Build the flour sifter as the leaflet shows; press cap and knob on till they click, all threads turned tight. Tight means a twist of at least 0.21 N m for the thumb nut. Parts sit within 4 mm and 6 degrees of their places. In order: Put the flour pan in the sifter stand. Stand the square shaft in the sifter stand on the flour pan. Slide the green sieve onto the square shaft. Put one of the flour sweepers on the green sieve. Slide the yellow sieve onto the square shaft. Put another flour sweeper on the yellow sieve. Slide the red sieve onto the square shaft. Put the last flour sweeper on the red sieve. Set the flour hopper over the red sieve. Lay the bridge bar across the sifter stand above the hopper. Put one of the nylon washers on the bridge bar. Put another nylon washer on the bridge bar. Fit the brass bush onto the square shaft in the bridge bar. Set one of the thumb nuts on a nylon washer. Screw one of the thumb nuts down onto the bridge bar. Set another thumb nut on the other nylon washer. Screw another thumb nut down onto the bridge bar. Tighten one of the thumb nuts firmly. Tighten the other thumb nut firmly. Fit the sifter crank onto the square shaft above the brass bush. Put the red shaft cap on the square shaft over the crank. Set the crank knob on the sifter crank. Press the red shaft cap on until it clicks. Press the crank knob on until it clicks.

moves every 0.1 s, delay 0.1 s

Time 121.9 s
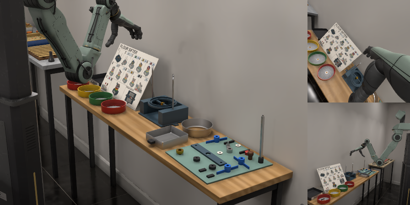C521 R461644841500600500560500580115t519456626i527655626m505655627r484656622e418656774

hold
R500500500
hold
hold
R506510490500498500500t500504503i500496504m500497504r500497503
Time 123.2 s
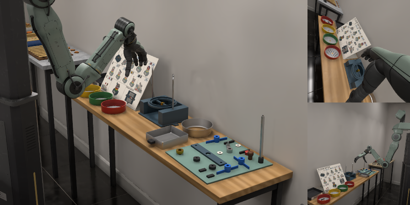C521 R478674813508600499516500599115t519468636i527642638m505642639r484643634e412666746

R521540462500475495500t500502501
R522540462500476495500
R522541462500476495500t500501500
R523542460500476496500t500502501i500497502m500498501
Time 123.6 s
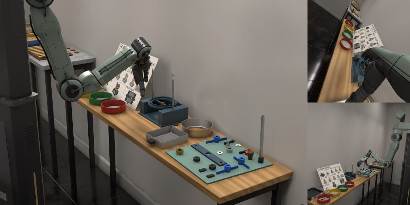C521 R487692796514599504479499598115t520470638i527641638m505642640r484642635e415665741

R524544458500477496500t500501500i500500501m500499500
R525544458500479496500i500501500m500500499
R524543459500484497500t500499499m500501499
R521538463500490498500t500499500m500501500
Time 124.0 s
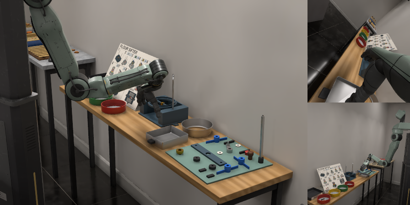C521 R498712778516598511448499585115t520472638i527641639m505641639r484642635e425662737

R516529472499495498500
R511518482
R505508492499500499500
hold
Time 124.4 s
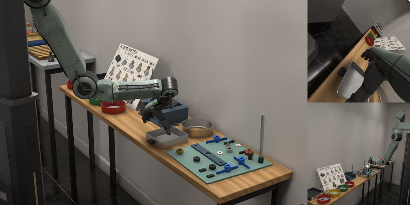C521 R504723767517598513442499582115t520471638i527642639m505642640r484642635e431660735

hold
hold
R500500500
hold
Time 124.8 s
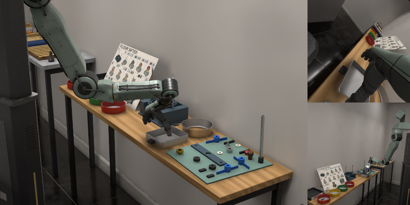C521 R504723767517598512442500582115t520471638i527642639m505642640r484642635e430660735

hold
R500509499
R500519498
R500522498
R500521499
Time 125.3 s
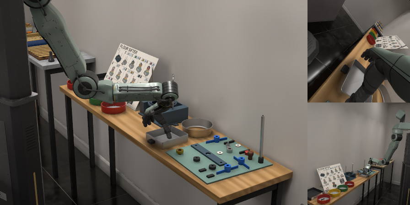C521 R504728767517598512442500582115t520471638i527642639m505642640r484642635e431660735

R500517500
R500512500
R500506500
hold
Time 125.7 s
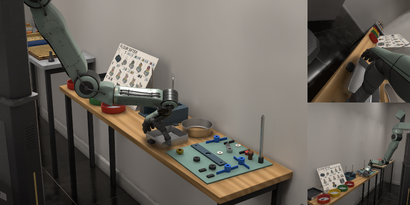C521 R504735767517598512442500582115t520471638i527642639m505642640r484642635e432659735

hold
Rt500502501i500497502m500498501r500499501
Rt500505503i500493504m500494504r500496504
Rt500509505i500490506m500491506r500493506
Rt500510506i500489507m500490507r500490507
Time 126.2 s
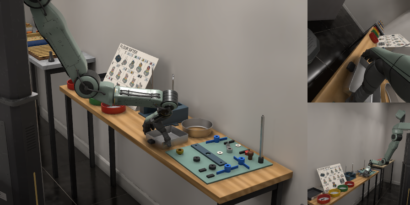C521 R504735767517598512442500582115t519476641i527635643m505637643r484639638e432660735

Ri500490506m500489506r500489506
Rt500499500i500502498m500495503r500494503
Rt501495496i500497501m500500499r500494503
Rt500506501i500490504m500500499r500495502
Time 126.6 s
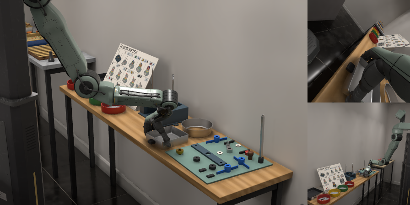C521 R504735767517598512442500582115t519476642i527634644m505629648r484629644e432659735

Rt500516504i500484506m500495500r500498501
Rt500523506i500482505m500493501r500496501
Ri499481505
Rm500493501r500494501
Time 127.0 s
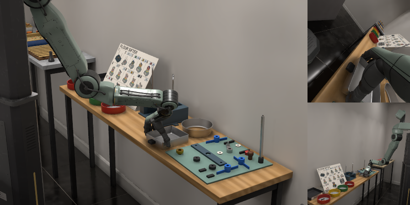C521 R504735766517598512442500582115t520482644i527631646m505628647r484628645e432659735

Rt500516503
Rt499516503
hold
R499500500
R499492501
R497483502
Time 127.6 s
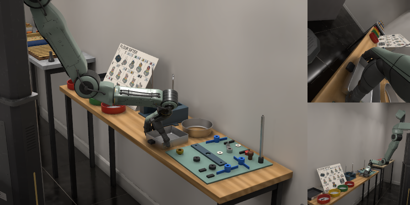C521 R504734767517598512442500581115t522482644i527632646m505628648r484627645e432660735

R489477507t496515503i500481506
R478477513500501500500
R468481520
R462485526500501500500
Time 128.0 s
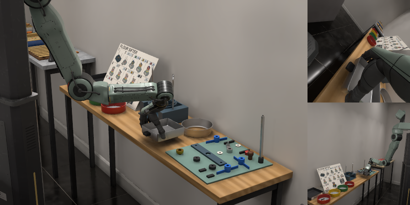C521 R495724772517598511443501582115t521481644i527632646m505628648r484627645e421664736

R458489534501502500500t495515503i500480506
R456492541501502500500
R457494546
R461496550501502500500
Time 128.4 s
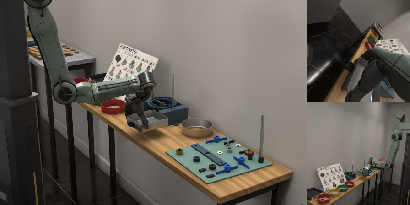C521 R477720789518598510445501584115t520481644i527632646m505628648r484627645e405668738

R467500552
R473504553501501501500t496514502r501494502
R481509546501501501500
R488514536502501500500
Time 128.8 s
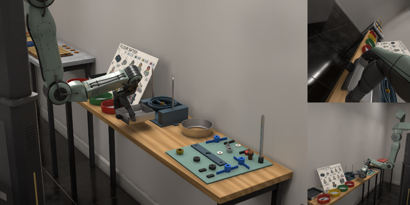C521 R464722811518598509447502585115t520482644i527632646m505628648r484628645e400668740

R493517522t495513502m501492502r500492502
R497517510
R500510503
R501503500
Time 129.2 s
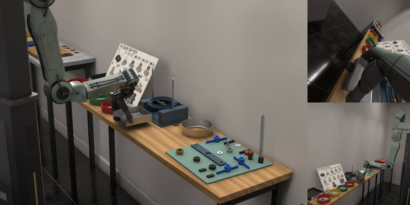C521 R462729817517598510448500585115t520482644i527632646m506628648r484627645e401668741

hold
hold
hold
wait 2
R503500503t496512502i500479506m500492501
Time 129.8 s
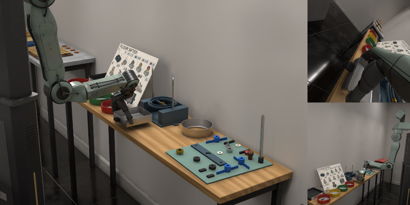C521 R463729817518598511448500585115t520482644i527632646m506628648r484627645e401668741

R505501505500499500500
R506502506
R507502506
R507501505
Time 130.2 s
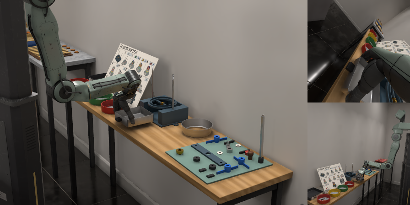C521 R465730820517598511447500585115t520481644i528632646m506628648r484627645e404667743

R507500505
R508499505499500500500
R507499504
R508500505
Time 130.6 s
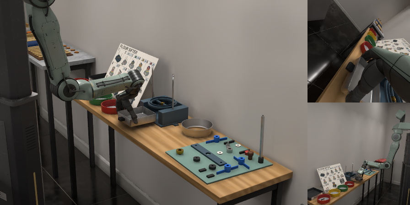C521 R469730822517598510447501585115t520481644i528632646m506628648r484627645e408666746

R510501506
R511501507500500501500
R513501508t496511502r501491502
R513501508499500501500
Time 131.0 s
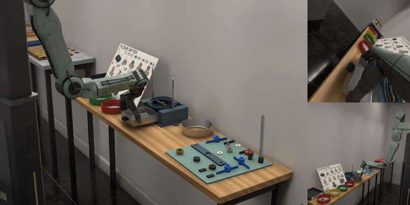C521 R473731825516598510447500585115t520481644i528632646m506628648r484627645e414665749

R513501509
R513501509500500501500
R513500508
R514500508500500500500
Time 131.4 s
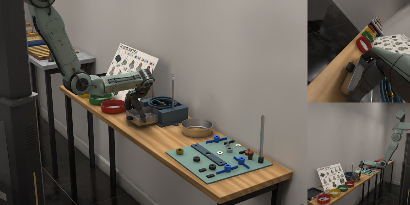C521 R479731828514599509447500585115t520481644i528632646m506628648r484627645e421662754

R513501508
R511501507
R510501506501500499500
R506500504
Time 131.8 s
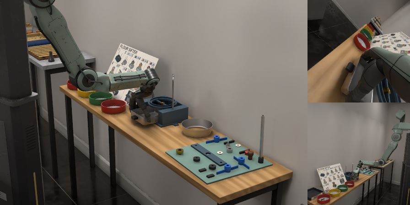C521 R485732832514599509447500585115t520481644i528631646m506628648r484627645e426659757

R502499501500500499500
hold
Rt497512501r500491502
hold
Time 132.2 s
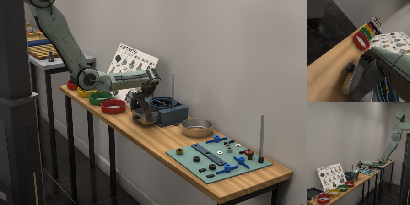C521 R485732832515598509447500585115t520481644i528631646m506628648r484627645e426659758

hold
hold
R500500500t500509503i499486505m500495501r500494502
Rt499503501i500495502m500498500r500498501
Rt499500500i500500499m500501500r500501500
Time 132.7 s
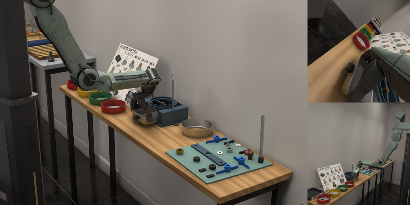C521 R485732832515598509447500584115t520480643i528631646m505627648r484626646e426659758

Rt499500499m500501499r500501499
Ri500500499m500501499r500501499
Rt500500499i500501500m500501499r500501499
Rt499498499i500504499m500504498r500504498
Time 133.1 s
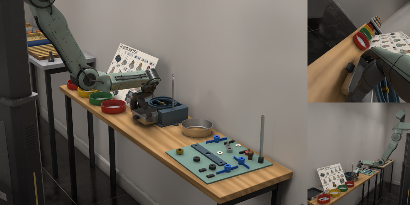C521 R485732832515598509447500585115t520478642i528632645m505629647r484628645e426659757

Rt500493496i500508495m500510494r500509494
Rt502492496m500510494r500509494
Rt500496497r500509494
Rt499500499
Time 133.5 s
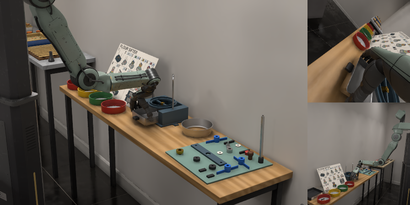C521 R485732832515598509447500585115t521471638i528639641m505638642r484637639e426659758

Rt498501501i499500500
R498500499m500501500
R490502493
R481504487501500499500
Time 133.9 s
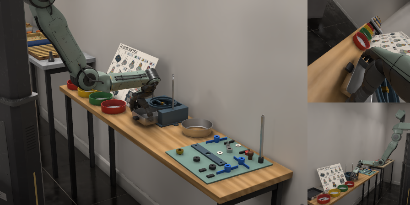C521 R484732831515598509447501585115t519472639i527640640m505640641r484641636e424660756

R476506484
R475506482501500499500
R476506481501500499500
R480506480501500499500
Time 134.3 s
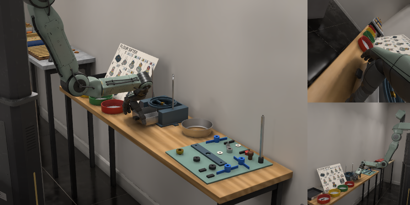C521 R474734824517598511447500585115t519472639i527640640m505640641r484641636e412665748

R494504477
R509502475
R518500478
R521500484
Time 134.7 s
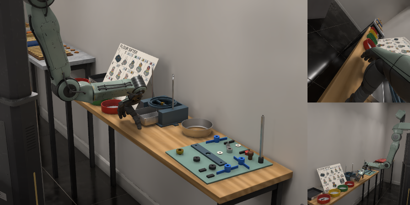C521 R473736814518598512447499584115t519472639i527640640m505640641r484641636e410666744

R521500496
R521500507
R521500513
R521500514r499500500
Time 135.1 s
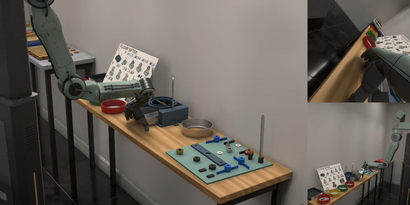C521 R482736813517598511446500584115t519472639i527640640m505640641r484641636e418664748

R520500513
R517499511
R509499506
R503499502
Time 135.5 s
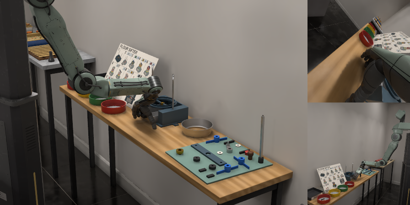C521 R490736819517598511446500584115t519472639i527640640m505640641r484641636e426660752

hold
hold
hold
R502501501
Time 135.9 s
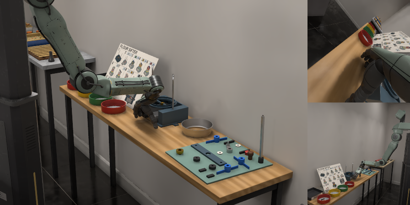C521 R491736819517598511447500584115t519472639i527640640m505640641r484641636e426660752

R504500502
R504500503
R504500503
R505500503
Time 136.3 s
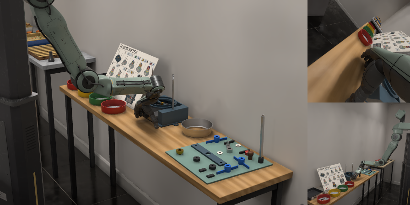C521 R492736820517598511446500584115t519472639i527640640m505640641r484641636e428659753

R505500503
R504500503r500499500
R504499503
hold
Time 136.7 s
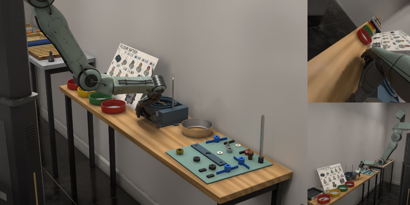C521 R494736821517598511446500584115t519472639i527640640m505640641r484641636e430658754

hold
R501500500r498500500
hold
R499500500r497501500
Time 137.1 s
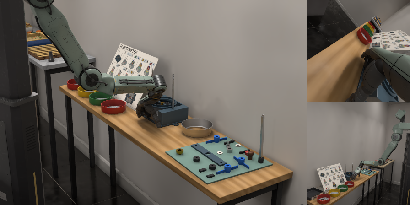C521 R494736821517598511446500584115t519472639i527640640m505640641r485640636e431658754

R493498496
R487497492
R485494488
R488491487r501500500
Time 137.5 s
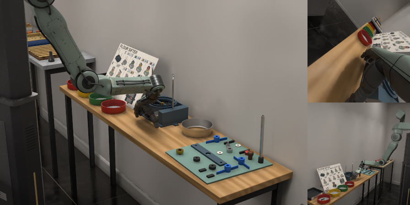C521 R490734818518598511447500584115t519472639i527640640m505640641r483641636e425661751

R496488488
R503487490
R504492494
R502498498
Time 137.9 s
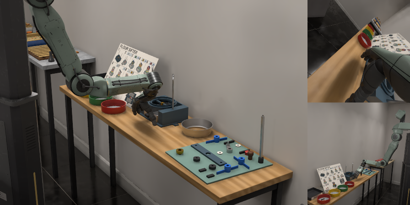C521 R490729814518598511447500585115t519472639i527640640m505640641r484641636e422662749

R500500500
hold
hold
Rt501502501i499498502m500491501r500498501
Rt500506504i496493505m500461500r499478503
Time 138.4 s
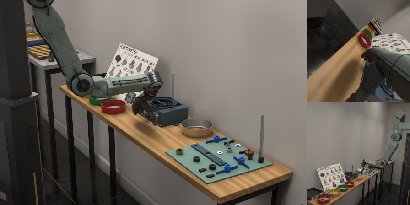C521 R489729814517598511447500585115t519472639i527640641m505638641r484641636e423662749

Rt501510507i494488507m501425476r501429490
Rt501512507i494487506m502427453r502415460
Rt502509505m503456453r503438442
Rt500506502m501487476r502476459
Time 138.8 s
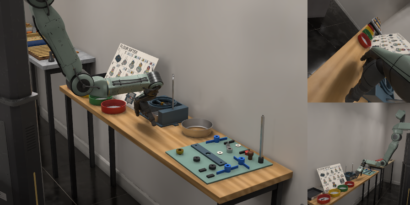C521 R490729814517598511447500585088t520484647i520626648m507556600r485552601e423662749

Rm501497492
Rm500499495r501500493
hold
hold
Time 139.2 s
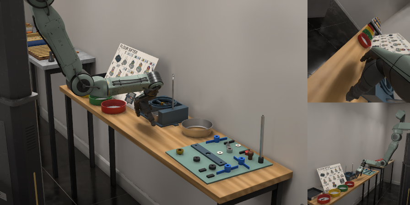C521 R490729814517598511447500585083t520487647i520625648m508553590r487549581e423662749

R500488500
R500475500
R500466500
R499463500
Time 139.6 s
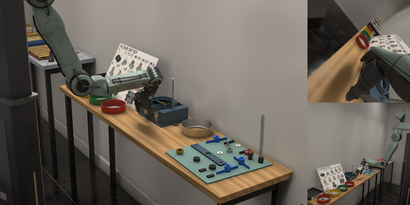C521 R490720814518598511447500585083t520487647i520625648m508553589r487549580e422662748

R500468500
R500477500
R500488500
R500496500
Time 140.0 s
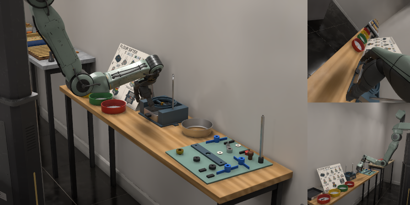C521 R489709814518598511447500585083t520487647i520625648m508553589r487549580e422662749

hold
hold
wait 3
B502500496
B506500488
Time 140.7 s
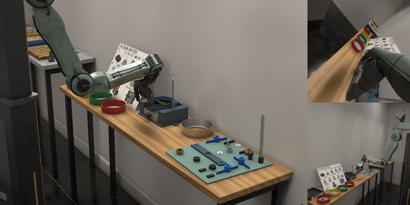C521 R490709813517598511447500585083t520487647i520625648m508553589r487549580e423662749

B511500478
B516500470
R502501500 B520499462
B523499455
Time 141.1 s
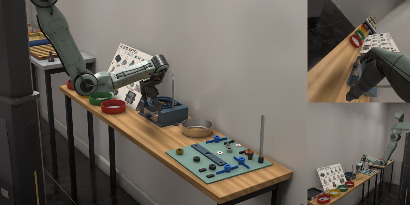C521 R502709808518598509454500589083t520487647i520625648m508553589r487549580e429662750

B526499450
B529499445
B531498439
R501500500 B533498436
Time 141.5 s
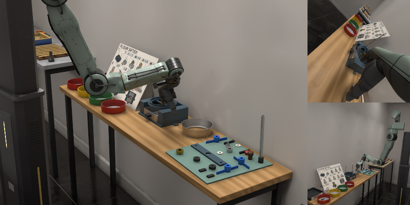C521 R527709793520598506473500596083t520487647i520625648m508553589r487549580e442662750

B534498436
B534498436
B534498435
B533498438
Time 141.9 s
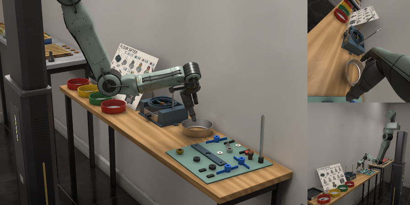C521 R546709776520598502489500599083t520487647i520625648m508553589r487549580e458662747

B531498440
B529498444
B526498450
B523499457
